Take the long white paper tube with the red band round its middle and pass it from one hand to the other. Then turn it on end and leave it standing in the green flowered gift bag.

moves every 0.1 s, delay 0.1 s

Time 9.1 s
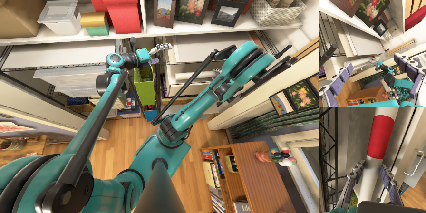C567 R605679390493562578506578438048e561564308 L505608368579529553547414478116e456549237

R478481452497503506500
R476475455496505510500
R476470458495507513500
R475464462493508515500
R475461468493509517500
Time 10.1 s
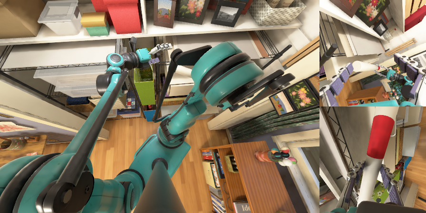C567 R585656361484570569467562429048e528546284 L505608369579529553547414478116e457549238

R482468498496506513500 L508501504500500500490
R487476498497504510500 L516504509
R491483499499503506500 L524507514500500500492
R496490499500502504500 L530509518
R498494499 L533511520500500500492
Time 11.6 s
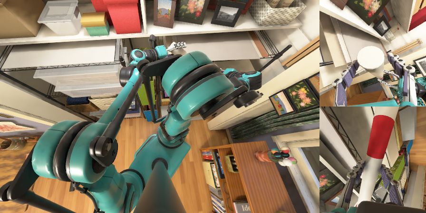C567 R578643361477571567449549430048e514545278 L525616382580529553546414478088e462556252

L500498498500500500460
L500498498500500500460
L500498498500500500490
L501498498500500500490
L501498498500500500490
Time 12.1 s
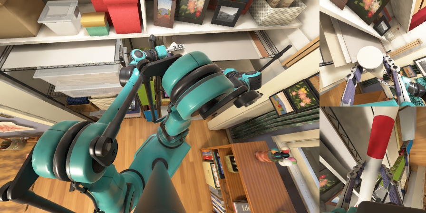C567 R578643361477571567449549430048e514545278 L525616382580529553546414478052e462556252

L501499498500500500490
L501499498500500500490
hold
hold
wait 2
R500498498501499500540
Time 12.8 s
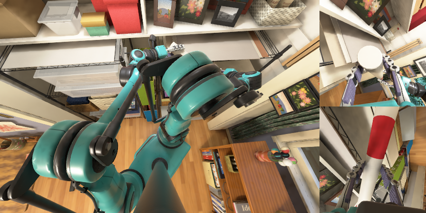C567 R578643361477571566449549430048e514545278 L525616382580529553546414478050e462556252

R500498498501499500540
R500498498500500500540
R500498498500500500524
hold
L499497498
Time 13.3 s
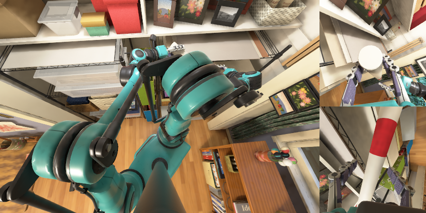C567 R577643361477571566449549429093e514545278 L525616382579531553548415478049e462555252

R501497496500500500503 L499497498500500498500
R502494493
R504487487500500500509 L500496497
R507479480 L498493496500501499500
R512473476501500500510 L496488494501502500500
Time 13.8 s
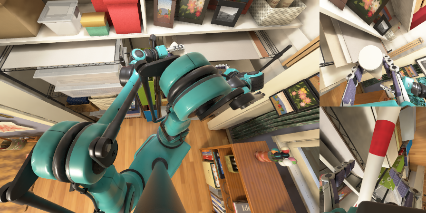C567 R578641359476571566449549429105e513545277 L525616382579531553548415477049e462555251

R518471475 L493483492501504502500
R527475482501500500504 L491476489502505504500
R535483493 L488469487503507505500
R540492505 L486461484504509507500
R541500512 L483454482505511508500
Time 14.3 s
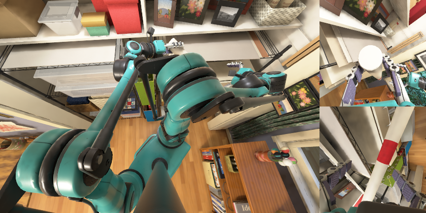C567 R588632353476570567449550430116e512545277 L522608379580536549553420471049e461553248

R535502513 L479448479505513510500
R525502510500500500500 L475443477506514512500
R514501506 L473441473507515513500
R507500502 L471441471508515513500
R503499500 L470444468509515512500
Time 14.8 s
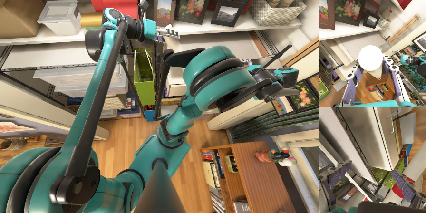C567 R599633357476570567449549429116e524546281 L512587370579548537561436454049e458550240

L468448466510515512500
L467452463510515512500
L466455461511514512500
L465459459512514511500
L465462460514513510500
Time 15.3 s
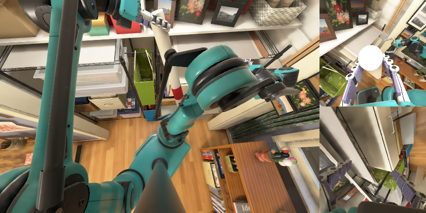C567 R600633358476570567449549430116e526546282 L498567357575559530560457433049e456548234

L467466463515513509500
L469468467516512509500
L471470473517511509500
L474472478518511508500
L477473484518511507500
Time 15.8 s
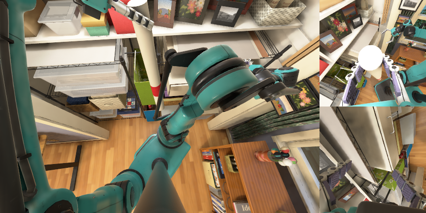C567 R600633358476570567449549430116e526546282 L485554344570564532552485416049e455546225

L479474489519510507500
L482476493519510506500
L484477496518509506500
L486479497517508505500
L488481497515507505500
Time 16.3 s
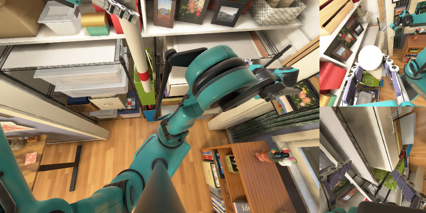C567 R600633358476570567449549430116e526546282 L477544341569561539539514409049e455546222

L490484498513506504500
L492487497510505503500
L493490498508504502500
L495492498506503502500
hold
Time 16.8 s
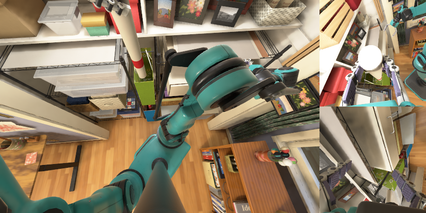C567 R600633358476570567449549430116e526546282 L473539341569558543531530410049e454546222

hold
L500497497502500500500
hold
hold
hold
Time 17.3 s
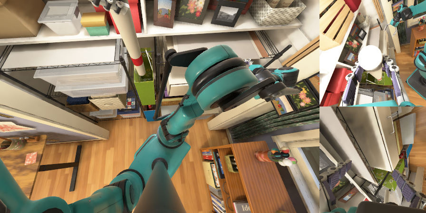C567 R600633358476571567449549430116e526546282 L473538341569557544530532410049e454546222

L500498498501500501500
hold
L500501500
L500505501
L499513505
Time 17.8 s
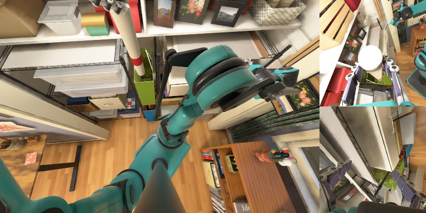C567 R600633358476571567449549430116e526546282 L473539341569558544530533410049e454546222

L499520509501501500500
L498530514
L498538518502502501500
L498546519
L498551519502502502500
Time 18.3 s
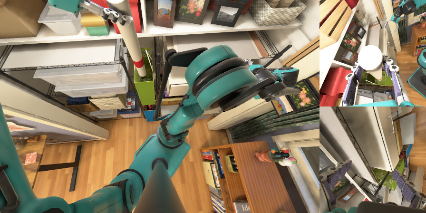C567 R600633358476571567449549430116e526546282 L472550347570557543529533410049e454546222

L498557517502502502500
L498560515503502502500
L498564513503503502500
L498565512504503502500
L498566512503503503500
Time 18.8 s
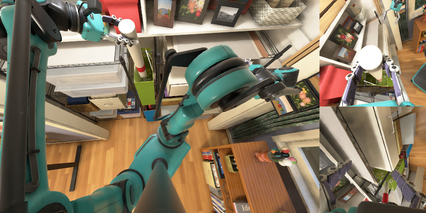C567 R600633358476571567449549430116e526546282 L472575355571556542525536410049e454546224

L498567512503502503500
L498567513503502503500
L498566513504502503500
L498565514504503503500
L498563515504503503500
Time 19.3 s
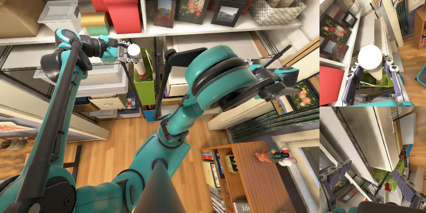C567 R600633358476571567449549430116e526546282 L471604361571556542521541411049e452548231

L498562517503503503500
L498561519503502503500
L498559520503502503500
L498558521503502503500
L498558521504503503500
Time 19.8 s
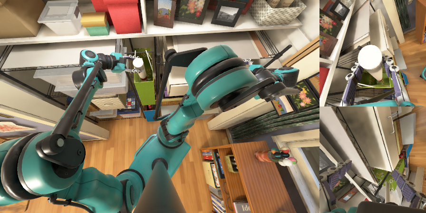C567 R600633358476571567449549430116e526546282 L471630369572556541516544412049e449553247

L498558521
L498556521504503502500
L497554520504502503500
L498550517504502503500
L498546513503502503500
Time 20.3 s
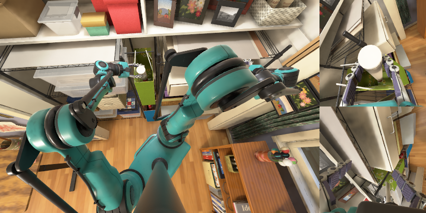C567 R600633358476571567449549430116e526546282 L470655379572556541512548413049e445565265

L499539508503502502500
L499533504504502502500
L499525500504502502500
L499519498504502502500
L500512497503501502500
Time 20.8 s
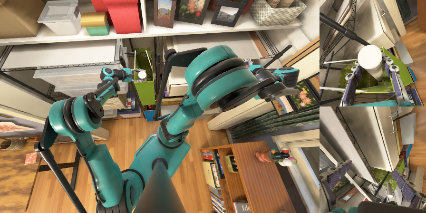C567 R600633358476571567449549430116e526546282 L470670382572556541508552415049e442575275

L500507497
L500503498
L500501498
L500500499
L500499499499500500490
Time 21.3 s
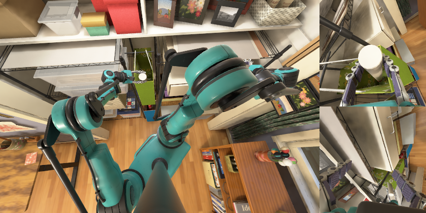C567 R600633358476570567449549430116e526546282 L470673382571556542507554416049e442577277

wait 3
L500499499
hold
hold
L500499499499500500517
hold
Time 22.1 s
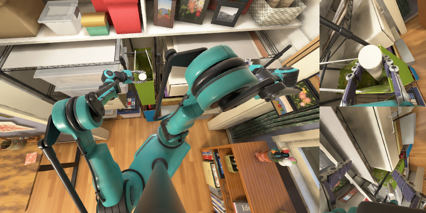C567 R600633358476570567449549430116e526546282 L470673382571556542507554416048e442577277

hold
hold
hold
hold
L500497497500500500506
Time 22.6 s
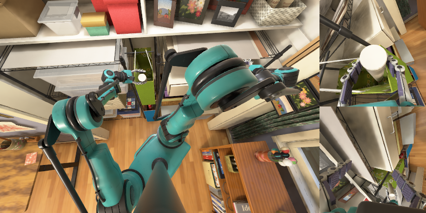C567 R600633358476571567449549430116e526546282 L470673382571556541507553416066e442577277

L499497497
L496495496500500500513
L492491494
L486485490500500500509
L480478486
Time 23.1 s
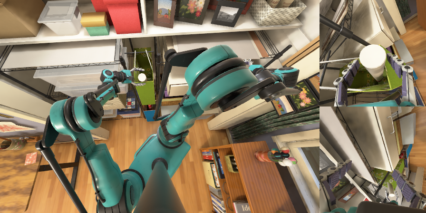C567 R600633358476571567449549430116e526546282 L468672381571557541507553416087e442576276

L474473482500500500504
L470468480
L469467480
L469467481
L474472483500500500503
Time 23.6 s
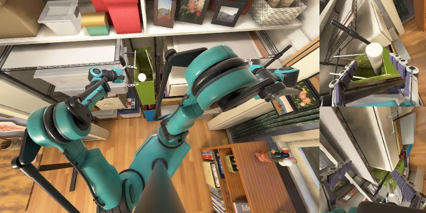C567 R600633358476570567449549430116e526546282 L457661375571557541507553415095e439569268

L480478487
L488486491
L494492495
hold
hold
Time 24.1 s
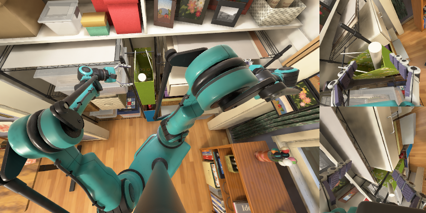C567 R600633358476570567449549430116e526546282 L450654371571557541507553415098e437565263

L500498498
hold
hold
hold
hold
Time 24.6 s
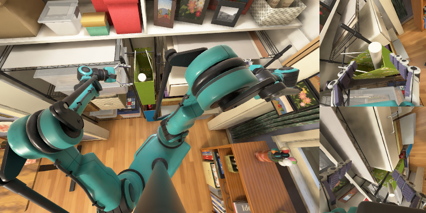C567 R600633358476571567449549430116e526546282 L450654371571557541507553415098e437565263

hold
hold
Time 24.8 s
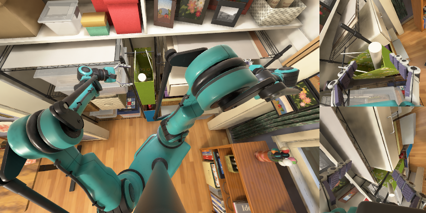C567 R600633358476571567449549430116e526546282 L450654371571557541507553415098e437565263

hold
hold
hold
hold
hold
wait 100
done
